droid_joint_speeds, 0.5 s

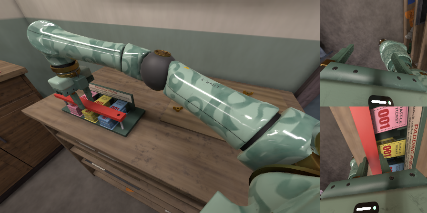R joints 110 1 -80 46 130 -126 60, 646 -38 95, 1 -2 -100, 49 -87 2, 32. L joints -33 76 64 139 146 -136 89, 320 404 58, 0 0 -100, 0 -100 0, 110. Torso joints 197. Base. Head -37 41. Camera 200 -50 386, 60 -45 -66, -60 -80 0

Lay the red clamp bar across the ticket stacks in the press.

[-0.09, 0.02, -0.01, 0.05, -0.11, 0.10, -0.03, 1.00, 0.00, 0.00, 0.00, 0.00, 0.00, 0.00, 0.00, 0.00, 0.000, 0.000, 0.000, 0.000, 0.00, 0.00]
